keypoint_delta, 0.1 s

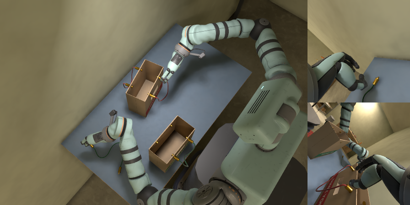R 57 1097 579, -37 91 -21, -47 -37 -80, 31, tips 13 18 105, 18 62 106, 3 62 105. L -260 1222 341, -31 95 6, 88 26 40, 11, tips 14 -22 90, 15 -55 91, 5 -37 62. Base. Camera 1310, 0 92 39, 100 0 0

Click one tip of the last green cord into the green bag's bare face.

R500500500502502503498498496t500499500i500500500m500500500 L490513498516501512511505500t500500500i500499501m500500500
